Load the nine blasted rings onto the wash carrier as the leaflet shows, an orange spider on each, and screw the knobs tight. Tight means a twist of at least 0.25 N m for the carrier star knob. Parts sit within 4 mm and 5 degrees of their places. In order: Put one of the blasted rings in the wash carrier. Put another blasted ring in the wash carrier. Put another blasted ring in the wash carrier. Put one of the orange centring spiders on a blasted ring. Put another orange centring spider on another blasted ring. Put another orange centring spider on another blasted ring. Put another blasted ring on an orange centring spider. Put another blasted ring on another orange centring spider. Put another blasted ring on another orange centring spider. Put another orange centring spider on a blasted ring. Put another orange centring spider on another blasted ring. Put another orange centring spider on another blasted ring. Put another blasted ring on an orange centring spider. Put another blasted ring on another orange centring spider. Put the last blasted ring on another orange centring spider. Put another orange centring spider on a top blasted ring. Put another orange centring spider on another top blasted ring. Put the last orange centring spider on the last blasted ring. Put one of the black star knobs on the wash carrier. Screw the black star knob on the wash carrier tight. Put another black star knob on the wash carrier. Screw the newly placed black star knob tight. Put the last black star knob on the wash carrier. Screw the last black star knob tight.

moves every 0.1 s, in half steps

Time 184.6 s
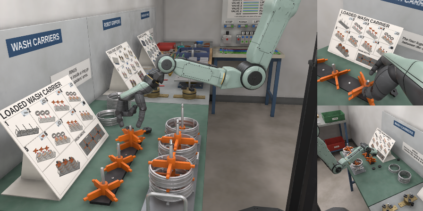C520 R473606502494594466401500517027t520524649i519589650m508552589r487548580e591568529

hold
R500500500
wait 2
R500510500t500503500i500496500
R500520500t500506500i501493500
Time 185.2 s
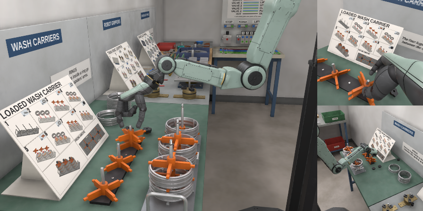C520 R473607502494594466401500517027t520524649i519588650m508552589r487548580e592568529

R500524500
R500522500t500505500i501493500
R501518502t500504500i501494500
R501512502t500504500i501494500
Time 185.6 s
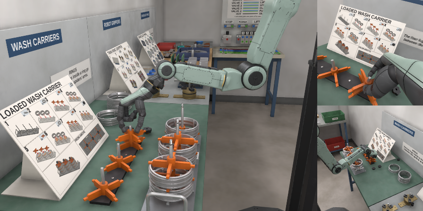C520 R473611502494594466401500517016t520531649i521579650m508552590r487548580e592569529

R500506500t500504500i501494500
Rt500504500i500494500
Rt500505500i500494500
R500500500t500502499i500497499
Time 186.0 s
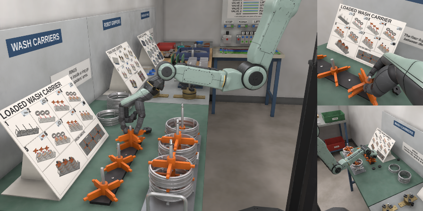C520 R473612502494594466401500517010t520534649i521574651m508552590r487548580e592569529

Rt500507498i501492497m500500498r500500498
Rt501512497i502488496m500499496r500500496
Rt501513497i502487496
Rt501514496m500500496r500500496
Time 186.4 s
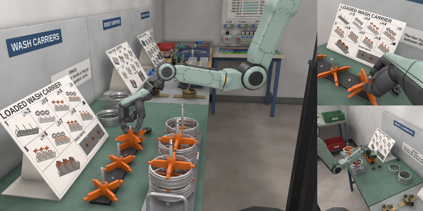C520 R473612502494594466401500517008t520535649i521573650m508552586r487548576e592569529

Rm500500496r500500497
Ri502487496m500500496r500500497
Rm500500496r500501497
R500494500
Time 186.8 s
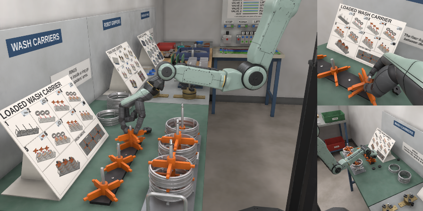C520 R473612502494594466401500517008t520536648i521573650m508552582r487548572e592569529

R500484500m500500496r500501497
R500468500
R500454500m500501497r500501497
R500436500
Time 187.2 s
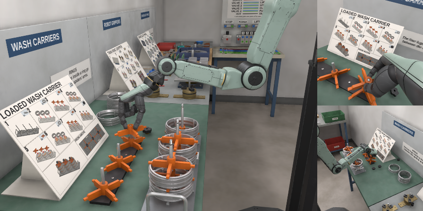C520 R473606502494594466401500517008t520536648i521573650m508552578r487550569e592568529

R504424499
R523420500502490499500t500512497m500501499r500502499
R546424501502478499500
R564434499499470498500
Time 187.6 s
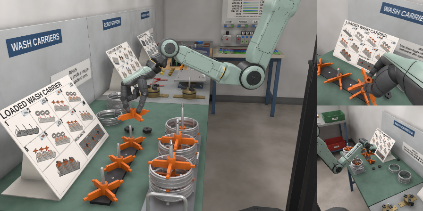C520 R478589502496594466400499510009t520535648i521573650m508554576r487552567e591568529

R576444498499464498500
R579452498499462498500
R579460498500460497500
R579464498500460497500
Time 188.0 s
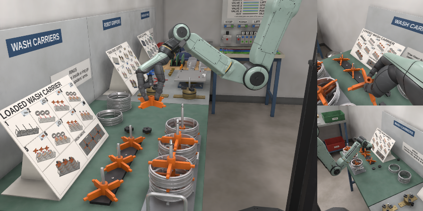C520 R496578502505594467402499482009t520535648i521573650m508554576r487552567e596569532

R580470497500462497500
R580476497499462498500
R579482498498462497500
R569494498499466496500
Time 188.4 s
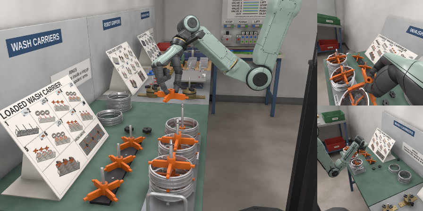C520 R514572501514594469410499456009t520535648i521573650m508554576r487552567e600571533

R554506499500472497500
R533514500500482497500
R514518499
R504512499
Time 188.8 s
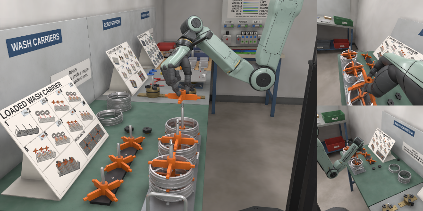C520 R522574501519594472417500444009t520535648i521573650m508554576r487552567e604571533

hold
hold
hold
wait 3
R499502498498494501500
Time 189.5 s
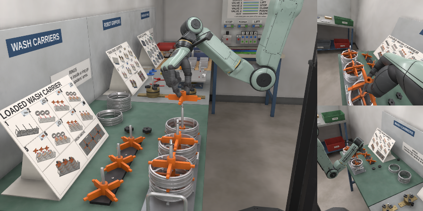C520 R522575501519594472417500444009t520535648i521573650m508554576r487552567e604571533

R499504498498488501500
R499508498497490500500
R500514500499494498500
R502518499500496500500
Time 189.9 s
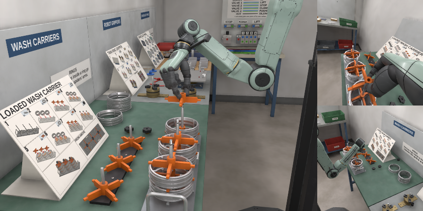C520 R522577501521594472421499438009t520535648i521573650m508554576r487552567e603571533

R502520499
R500530500
R498540501
R500552500
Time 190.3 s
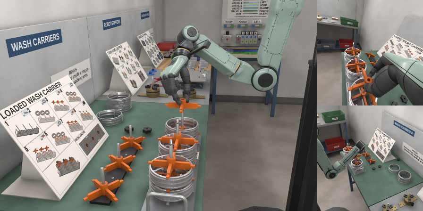C520 R522584501521594472422499438009t520535648i521573650m508554576r487552567e606572533

R500560500
R501556502
R501544502
R500532500
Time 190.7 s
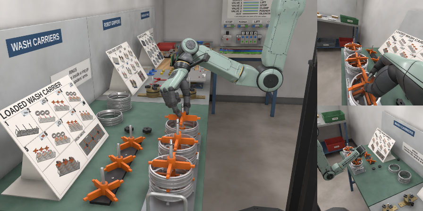C520 R522595501522594472422499438009t520535648i521573650m508554576r487552567e611572533

R500522500
R500514500
R500510500
hold
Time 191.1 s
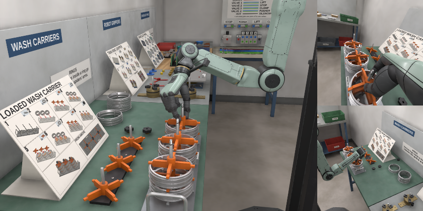C520 R522599501521594472422499438009t520535648i521573650m508554576r487552567e612572533

hold
hold
Rt500506498i501493498
R500498500t500499500i500499500
Ri500501500
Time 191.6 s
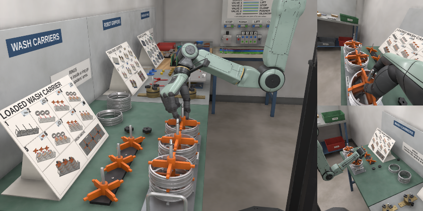C520 R522599501521594472422499438010t519534648i521573650m508554576r487552567e612572533

hold
Rt500500499i500501500
Rt500499500i500501500
Rt500495500i499505500m500500501r500500501
Rt500492500i498510499m500501504r500498505
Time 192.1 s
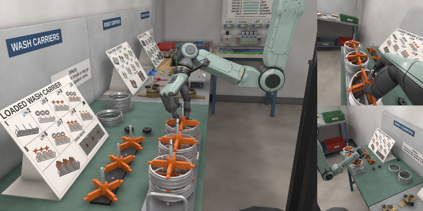C520 R522599501521594472422499438014t519532648i521576650m508554576r487552567e612572533

Rt500494500m500500506r500499506
R500496500t500498500i499505500m500496507r500499506
R500486500m499498507r500499506
R502478499m499501504r500498505
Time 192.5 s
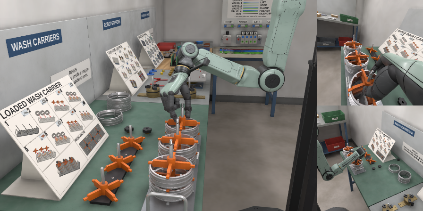C520 R522598501521594472422499438022t519527648i520585650m508551584r487550575e612572533

R503478500m500502504r500498504
R500482500m500500503
Rm500500502r500500502
R500498500m500500502r500500501
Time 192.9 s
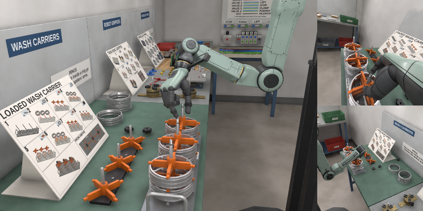C520 R522594501521594472422499438022t519527648i520585650m508552588r487548579e611572533

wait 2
Ri500501500
Rt500494502i501508502m499501507
Rt500481503i503521502m498506529
Rt500470501i507531500m498534552
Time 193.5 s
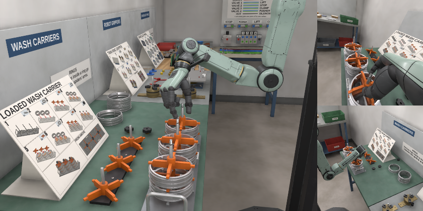C520 R522594501521594472422499438035t519520650i521595652m506552600r487548580e611572533

Rt501470498i506529497m502560549
Rt500478496i506517497m503565529
Ri504508498m500540508
Ri503503499m500518500
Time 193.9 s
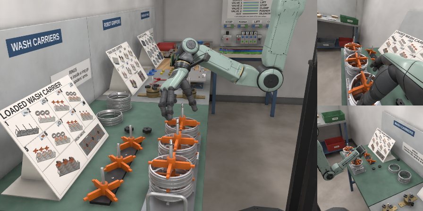C520 R522594501521594472422499438114t519489648i530624650m509620650r487548580e611572533

hold
R498496501t500507501i500495501m500497500
R496488508501504502500t500511501i500492501m500492500
R488482521502508503500t500512501i500489501m500489500
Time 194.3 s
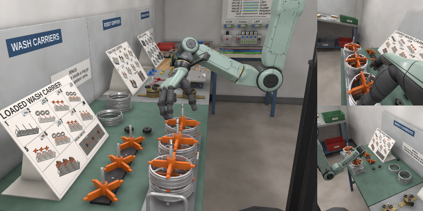C520 R521593501520594472421499439107t519494648i530620650m508620650r487548580e611572533

R474480542505518504500t500511500i500490500m500489500
R463480561506526505500t500511500i500490500m500489500
R457488573508530507500t500511500i500490500m500489500
R455494577509532508500t500511500i500489500m500489500
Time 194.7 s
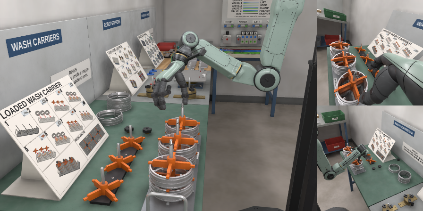C520 R514589514512596473411498454079t519508649i530606650m508606650r487548580e609572534

R454498575512534509500t500511500i500489500m500489500
R454500575512534509500t500510500i500489500m500489500
R454502575510532510500t500510500i500490500m500489500
R452504576510532510500t500509500i500489500m500489500
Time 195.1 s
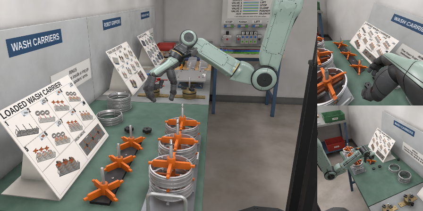C520 R503589531500598479403495477053t519520649i530592650m508592650r487548580e607572536

R452506576510534507500t500509500i500489500m500490500
R452508576512534509500t500507500i500494500m500495500
R452508576512534509500t500502500i500496500m500497500
R454510575512534509500t500499500m500499500
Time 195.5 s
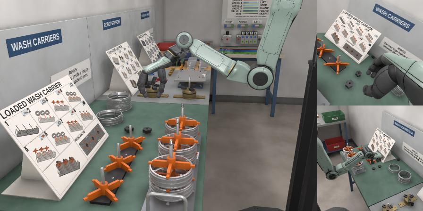C520 R492591548490599487400490502035t519529649i530583650m508583650r487548580e604571537

R453512573510534510500t501503499i500497499m500497499r500500499
R453512573510534510500t500502500i501500500m500499500r499500500
R451514575512534509500t500503500i500499500m500499500r500500499
R451516575512534509500t500506499i500497499m500498499r500500498
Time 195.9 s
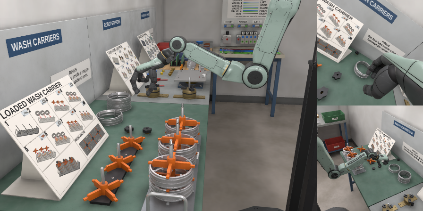C520 R481593565482598497405484526031t520531648i531581650m508581649r486548579e599570539

R453516573512534509500t500500501i500501500m500501500r500500501
R451518575513534510500t500499500i500502500r500500501
R451520575513532510500
R453524573512532509500m500500501
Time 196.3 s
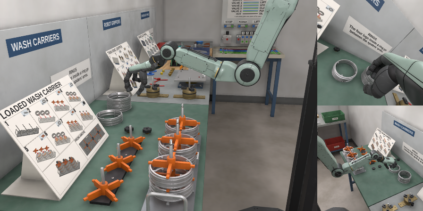C520 R471597583477597510415475547031t519531649i531582650m508582649r486548580e592568541

R455526569512532509500t500499500
R457528563509530508500
R466530548508524507500
R475528534506516505500
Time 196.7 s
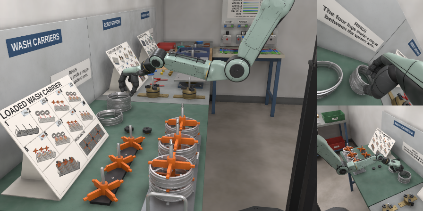C520 R462603597476595520429468562032t519531648i531582650m508582650r486548580e582564544

R486522518505508504500
R495514506504504502500
R500510500
hold
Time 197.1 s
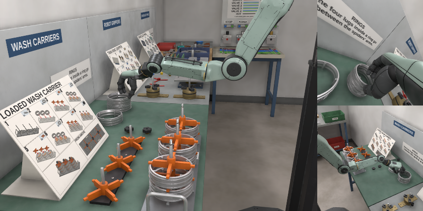C520 R460607600475594524432466565032t519531648i531582650m508582650r486548580e580563545

hold
hold
hold
R500512500t500502500i500498500m500497499
R500524500t500504500i500496500m500494499
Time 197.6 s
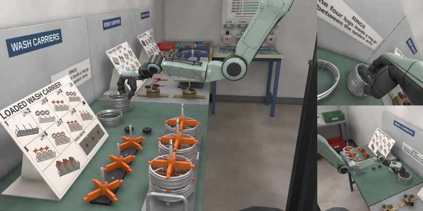C520 R460608600475594524432466565031t519531648i531582650m508581650r486548580e580563545

R500528500t500504500i500496500m500495500
R500526500t500504500i500495500m500496500
R500520500t500504500i500495500m500496500
R500512500i500495500m500495500
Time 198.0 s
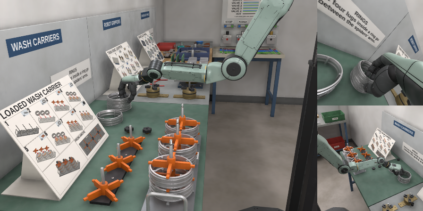C520 R460614600475594524432466565020t520536648i531576650m508575650r486548580e580563545

R500506500t500504500i500495500m500495500
Rt500504500i500495500m500495500
Rt500504500i500495500m500495500
Rt500504500i500495500m500495500
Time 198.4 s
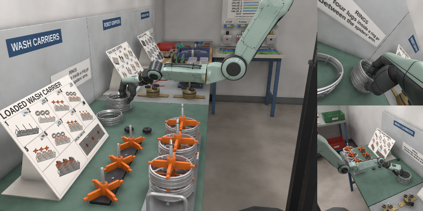C520 R460614600475594524432466565010t520540649i531570650m508569650r486548580e580563545

Rt500499500i500495500m500501500
Rt501508498i499496499m500496498r500500499
Rt502518494i498493496m499492495r500500496
Rt502519494i498493496m499491496
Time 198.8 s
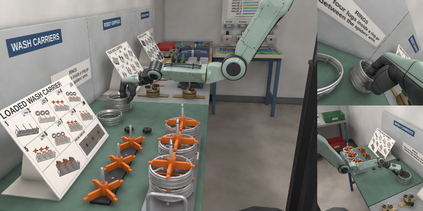C520 R460614600475594524432466565006t520542648i530568650m508568650r486548578e580563545

Rt502516495r500500496
Ri499491497m499491496r500500497
R500498500r500500497
R500494500r500501497
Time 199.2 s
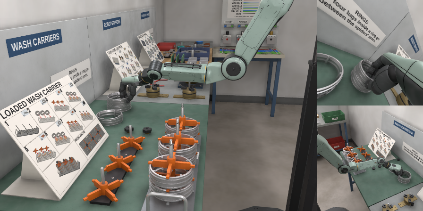C520 R460614600475594524432466565005t519544648i531568650m508568650r486548573e579563545

R500486500
R500472500m500491496r500501497
R503458498t502517494i498489496m500490495r500501497
R512452483t503519493i497488495m500489494r500501497
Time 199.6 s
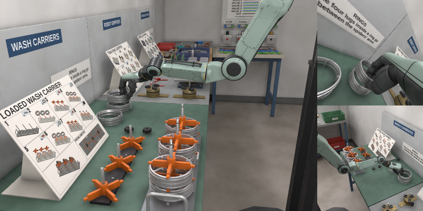C520 R460609600475594523432466565004t519544648i531568650m508568650r486550570e580563545

R525452464500498500500t503521492i497487495m499487494r500501498
R539452445500496500500r500502498
R551454431501496502500
R555458423501496502500
